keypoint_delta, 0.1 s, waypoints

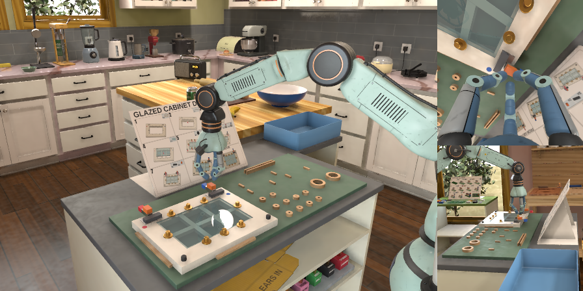R -21 488 1031, 0 100 1, -63 -1 78, 13, tips 0 -14 146, 13 7 147, -12 7 147. Base. Camera 586, 0 35 94, 100 0 0

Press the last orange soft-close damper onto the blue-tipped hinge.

R501496500495499503501499496t500500500i500500500m500500500 B500500500
